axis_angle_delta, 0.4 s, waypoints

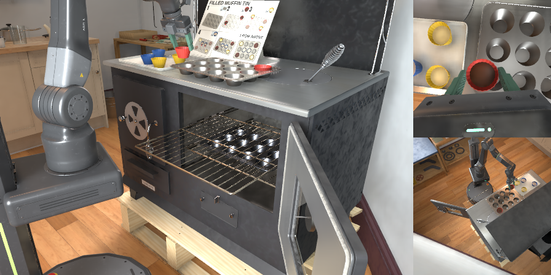R 561 247 1102, 37 19 -91, 45 -89 -1, 66. Base. Camera -34 -954 1294, 46 79 -40, 86 -51 0

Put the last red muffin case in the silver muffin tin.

position: -0.4 -3.5 -0.1; rotation: -0.10 0.08 -0.99 3.6; gripper: 5.9
base: 0.0 0.0 0.0
